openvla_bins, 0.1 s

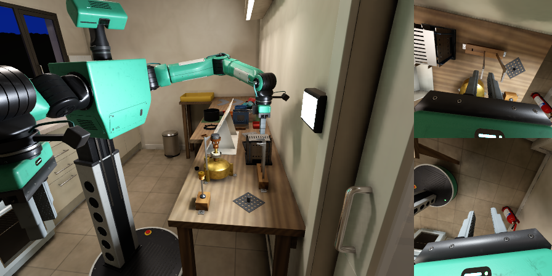R -271 138 350, 5 93 35, 28 33 -90, 34. L 244 -34 939, 5 93 37, -14 37 -92, 20. Base. Camera 566, -5 -93 -36

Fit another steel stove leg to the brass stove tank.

128 128 128 128 128 128 79 128 136 131 128 128 128 45 128 128 128
